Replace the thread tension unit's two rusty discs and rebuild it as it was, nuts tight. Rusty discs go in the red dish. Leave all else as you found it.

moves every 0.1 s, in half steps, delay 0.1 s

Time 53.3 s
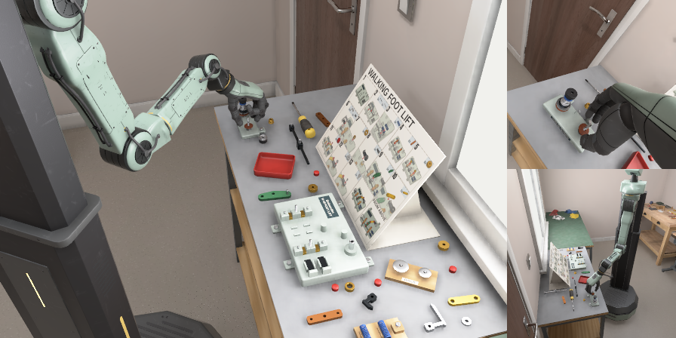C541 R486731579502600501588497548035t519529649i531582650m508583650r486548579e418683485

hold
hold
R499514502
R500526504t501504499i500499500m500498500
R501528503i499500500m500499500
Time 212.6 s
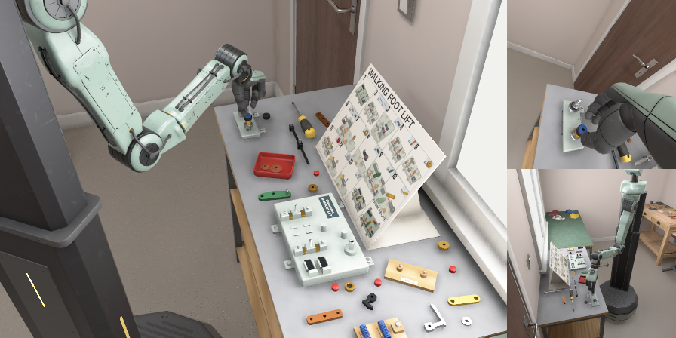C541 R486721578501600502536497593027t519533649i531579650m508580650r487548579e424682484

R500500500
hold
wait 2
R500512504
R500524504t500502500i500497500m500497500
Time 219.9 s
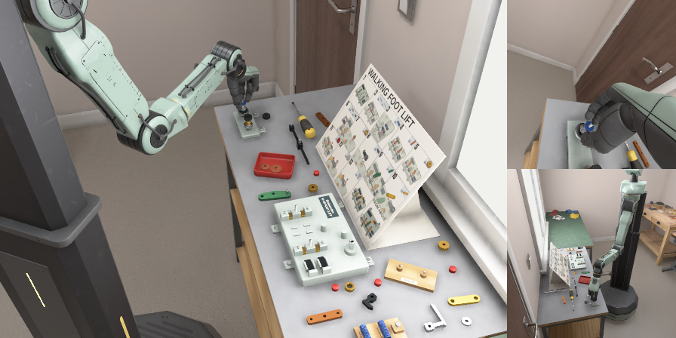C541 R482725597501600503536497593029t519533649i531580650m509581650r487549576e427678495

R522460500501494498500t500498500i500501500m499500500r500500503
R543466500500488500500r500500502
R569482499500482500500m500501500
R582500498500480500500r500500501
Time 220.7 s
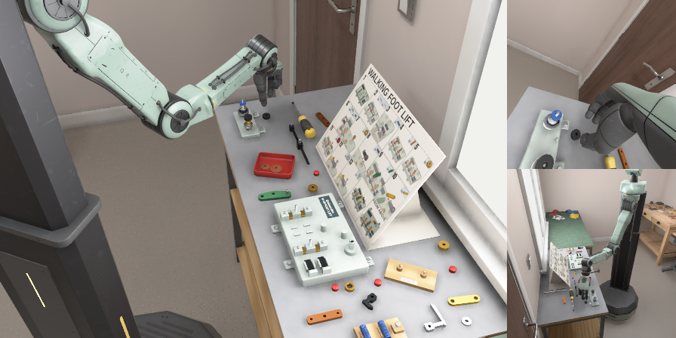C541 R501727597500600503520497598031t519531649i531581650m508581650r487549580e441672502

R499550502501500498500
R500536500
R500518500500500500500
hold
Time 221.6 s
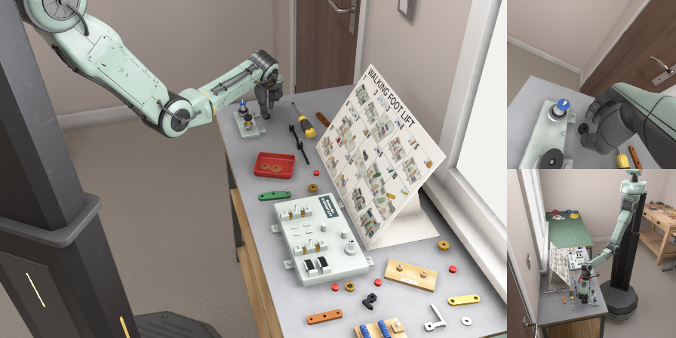C541 R501735597500600503520497598031t519531649i531581650m508581650r487549580e441672502

R499522504t500503500i500497500m500498500
R499526504t500504499i500498499m500498499
R499524502t501508498i500496499m500496499r500500497
R500514500t500501500i500499500m500499500r500499500
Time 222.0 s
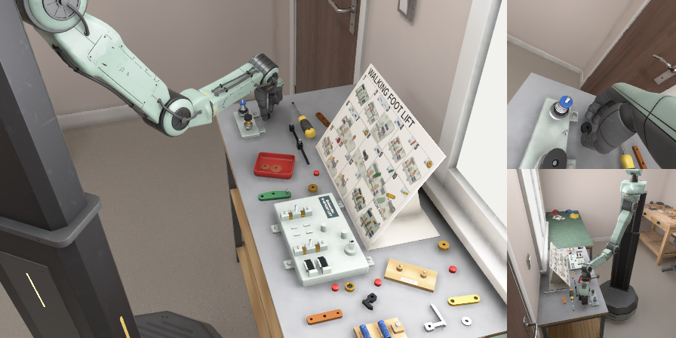C541 R501739598500600503520497598026t519534649i531579650m508579650r487549580e442671503

Rt500503500i500498500m500498500r500500499
Rt500504499i500497499m500498499r500500497
R498500499t500499500i500499500m500499500r500500501
Ri500497501m500496501
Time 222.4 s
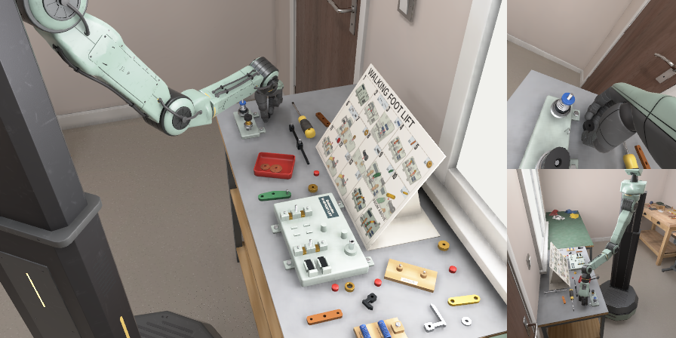C541 R501741598500600503520497598020t520538648i531576649m508577649r487549577e442671503

Rt500499501i500502501m500501501
Rt500505499i500499499m500499499r500501499
Rt500507499i500499499m500498499r500500496
Rt500504499m500498499
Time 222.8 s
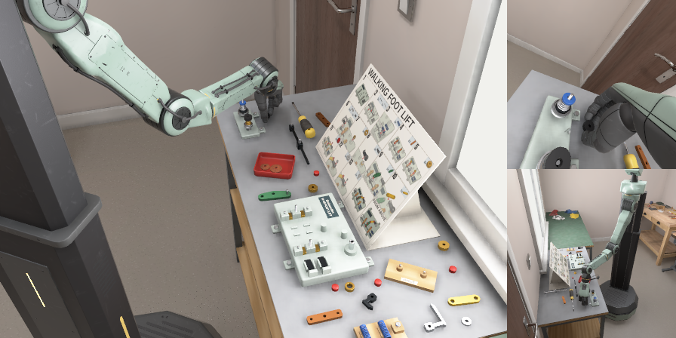C541 R501741598500600503520497598020t520538648i531577649m508576649r487549579e442671503

Rr500500496
hold
Rt501503500r500501498
R500498500i499498500r500501498
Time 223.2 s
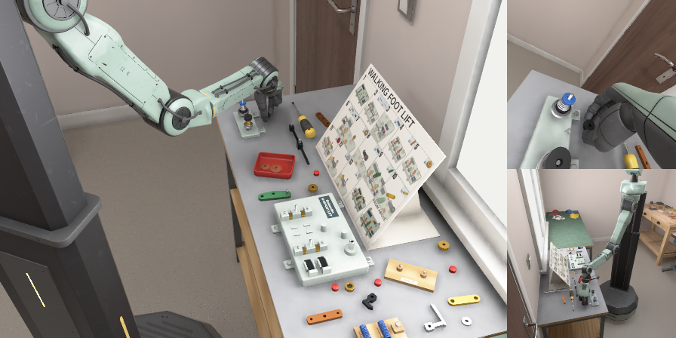C541 R501741598500600503520497598018t519538648i531576650m508576649r487549574e442671503

R500484500r500501498
R500466500t500504499m500498500r500501498
R500452500i500497499
R500444500
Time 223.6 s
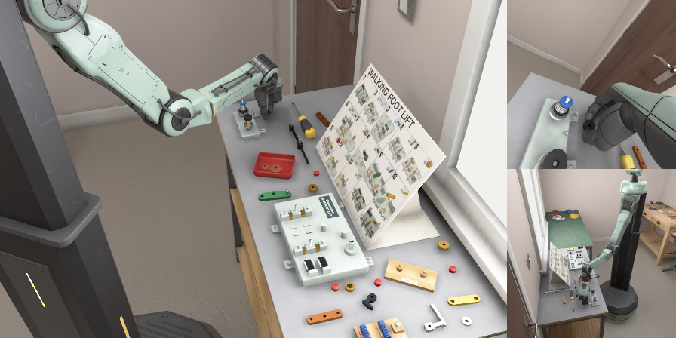C541 R501736598501600503520497598018t520539648i530576650m508575649r487550572e441672502

R500438500r500500499
R500440500500498500500t501505498m500498499
R496448500500492500500t501506498i499497499m500497499r500501499
R487458501500482500500t501507498r500501498
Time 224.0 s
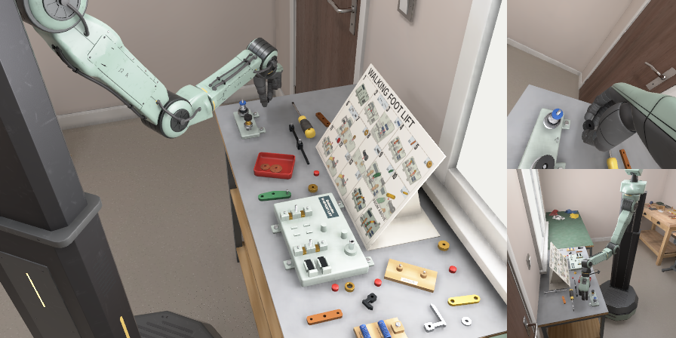C541 R500723598501600503518497598018t519539648i531576650m508575650r487550571e441672502

R476472501499464502500r500501498
R468488500497448501500r500501498
R463496501498440499500t501506499
R461500500500438500500
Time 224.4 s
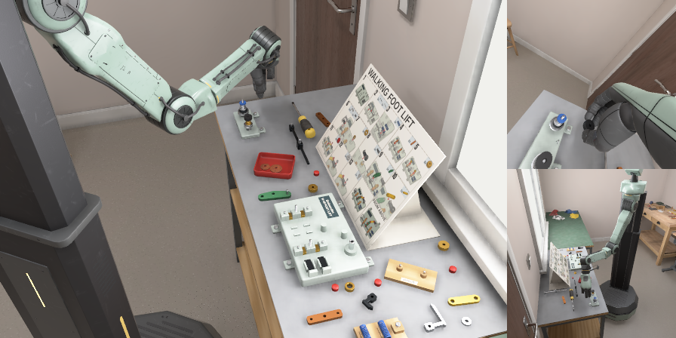C541 R495718598500600502488498599017t520539648i531576650m508575650r487552568e445669505

R461500500499438502500
R461498502499440502500
R470498501499444502500
R478502500499450502500
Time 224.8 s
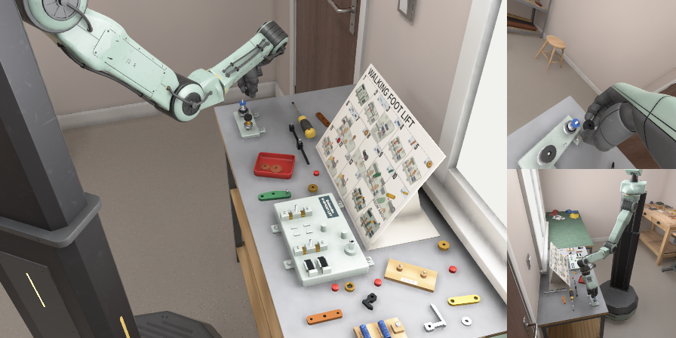C541 R486717598500600502445498584017t520539648i531576650m508575650r487552568e450663512

R483508500499470502500
R485514500
R489510500
hold
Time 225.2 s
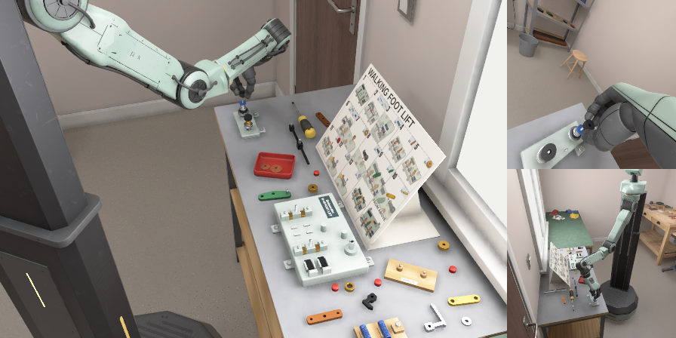C541 R483719598499600502431498572017t520539648i531576650m508575650r487552568e451661514

hold
hold
hold
R502504501
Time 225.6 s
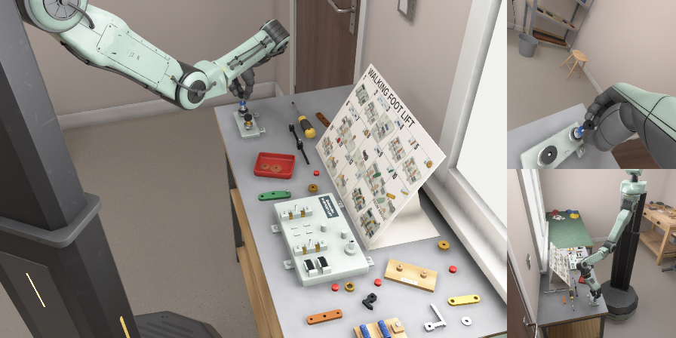C541 R483719598498600502431498572017t520539648i531576650m508575650r487552568e451661514

R503506499
R503506499
R500508500
R500508500
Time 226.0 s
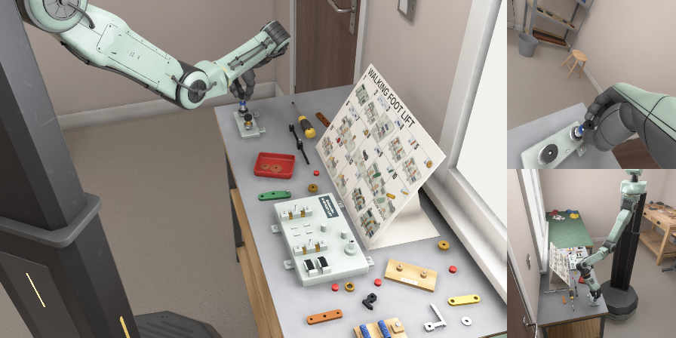C541 R483721598498600502431498573017t520539648i531576650m508575650r487552568e451660514

R500508500
hold
hold
hold
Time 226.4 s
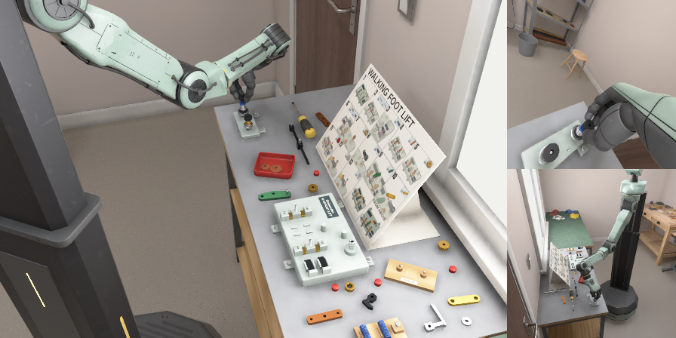C541 R483722598498600502431498573017t520539648i531576650m508575650r487552568e452660514

R498502499t500509497i500495499m499496498
R498504499t500510497m499495498r500500499
R500504500
R500504500t501509498i499494499
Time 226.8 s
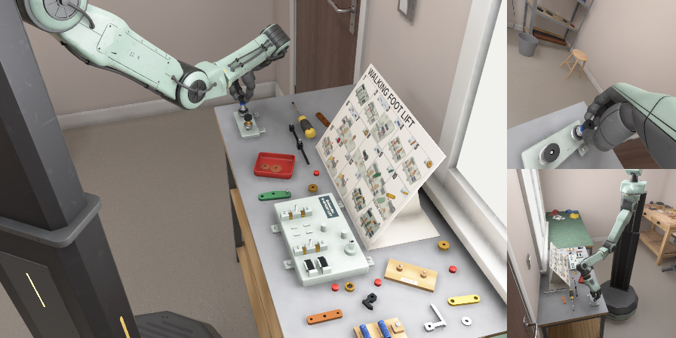C541 R483723598498600502431498573015t519540648i531576650m507574649r487552567e451660514

R500500500500508500500t501505499i499496499m501498499
R498498499500522500500
R498498499500544500500
R498496499500562500500m500497499
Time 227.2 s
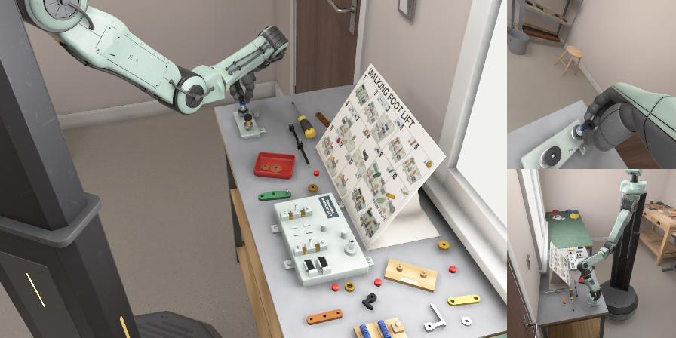C541 R483723598498600502445498584016t519539648i531575650m508575649r487552567e447665510

R498498499503570499500t502507498
R500498500503570499500t502508498i499496499m500496499
R500498500500568500500t502510498i498495499
R500498500500566500500
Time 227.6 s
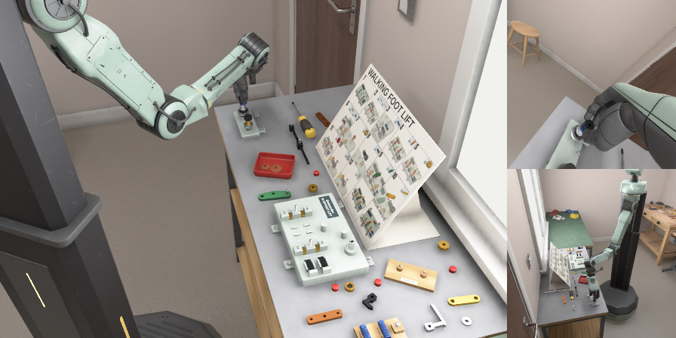C541 R483723598499600502494498600016t519540648i531575650m508574649r487552567e436674500

R500500500501564498500t501510497
R499500502501560498500i499494498
R497500501501558498500
R500500500500556500500t501508498i499496499
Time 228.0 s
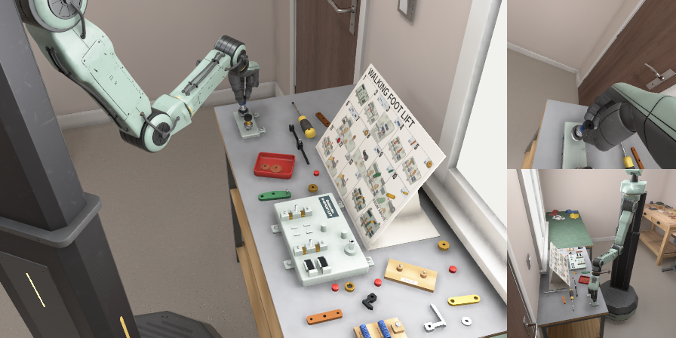C541 R482723598501600502540497592016t519539648i531575650m508574649r487552567e427678496

R500500500500542500500t501503500i499499500m500499500
R500500500500524500500t501500500i500501500m500501500
R500502500500512500500t501500500i500501500
R500502500t500500499i500501500m500501500
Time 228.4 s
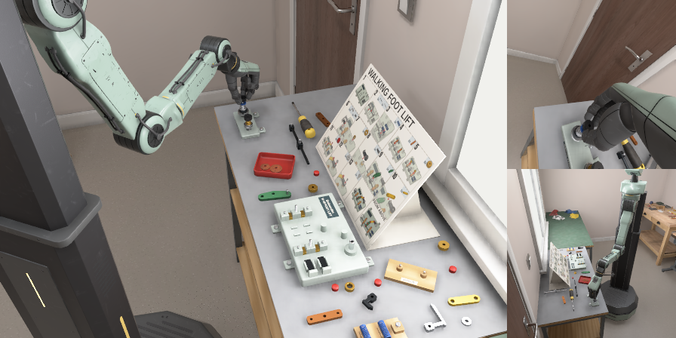C541 R482723598501600503559497581019t520538649i531577650m508575650r487552567e425679495

Rt500500499i500501500m500502500
R501502503t500498500i500503500m500503500
R505502509t500493500i500507500m500506500r500499503
R508502512t500488500i500509500m500509500r500499506
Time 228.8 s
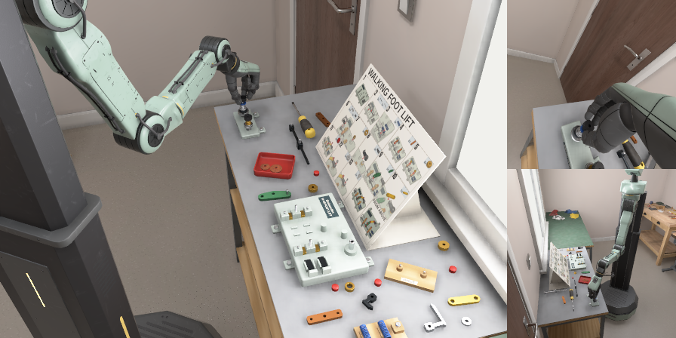C541 R483723598501600502559497580026t519534649i531580650m508578649r487552568e425678496

R507502514t500485500i500510500m500511501r500499506
R507502514t501483499i500510499m500512500r500499507
R508502512t500489500i500510500m500511500r500499506
R508500512t500496500i500506500r500498505
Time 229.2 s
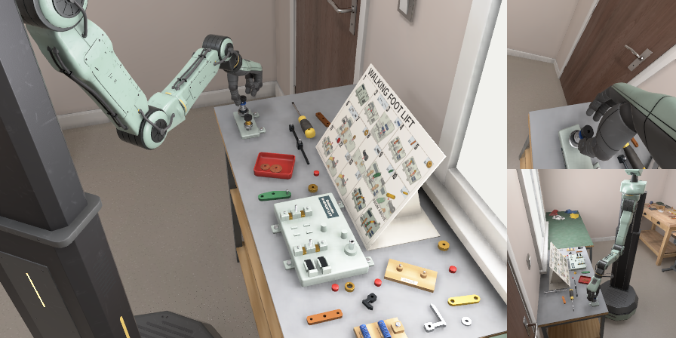C541 R485724601501600502559498581057t520516648i531593650m508592650r487550576e427677499

R507500509r500499503
R502502505r500499502
R501500503
Rt500503500
